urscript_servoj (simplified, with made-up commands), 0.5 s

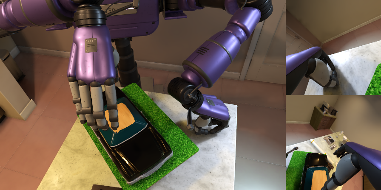R joints 118 6 -80 72 -105 94 -115, 831 55 402, 0 0 -100, 100 0 0, 168, tips 26 -18 216, 37 182 218, 7 183 219, -22 184 213, -49 181 180. L joints 117 36 -124 98 91 -98 154, 747 434 8, 1 -5 -100, 14 -99 6, 0, tips 29 -64 196, 32 -95 198, 11 -76 120, -17 -70 107, -37 -70 97. Torso joints 419. Camera 1324 197 971, -66 -6 -75, 2 100 -9
right: servoj([2.0583, 0.1065, -1.3951, 1.2638, -1.8398, 1.6408, -2.0147])
right: rq_move(0)
right: set_thumb([0.026, -0.018, 0.216])
right: set_index([0.037, 0.182, 0.218])
right: set_middle([0.007, 0.183, 0.219])
right: set_ring([-0.022, 0.184, 0.213])
right: set_little([-0.049, 0.181, 0.180])
left: servoj([2.0334, 0.6236, -2.1701, 1.7028, 1.5802, -1.7089, 2.6807])
left: rq_move(255)
left: set_thumb([0.029, -0.064, 0.196])
left: set_index([0.032, -0.095, 0.198])
left: set_middle([0.011, -0.076, 0.120])
left: set_ring([-0.017, -0.070, 0.107])
left: set_little([-0.037, -0.070, 0.097])
set_torso([0.419])

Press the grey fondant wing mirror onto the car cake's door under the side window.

left: servoj([2.0392, 0.6256, -2.1665, 1.7039, 1.5832, -1.7153, 2.6776])
left: set_thumb([0.029, -0.068, 0.195])
left: set_index([0.033, -0.091, 0.196])
left: set_middle([0.011, -0.077, 0.113])
left: set_ring([-0.018, -0.073, 0.102])
left: set_little([-0.037, -0.072, 0.091])
